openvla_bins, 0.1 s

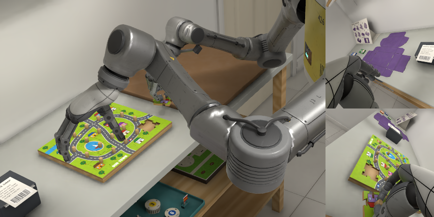R 2 -35 1806, 8 85 52, -75 40 -53, 0, tips 18 39 122, 19 63 124, 7 47 74, -11 45 66. L -151 72 1170, 10 85 52, 93 -26 25, 104, tips 9 10 133, 25 -112 135, 6 -113 135, -11 -113 131. Base. Camera 1764, -10 -85 -52

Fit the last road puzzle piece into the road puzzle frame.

125 132 123 126 110 118 0 128 128 128 128 128 128 128 128 128 128 128 128 128 128 128 128 128 128 255 128 128 128 128 128 128 128 128 128 128 128 128 128 128 128
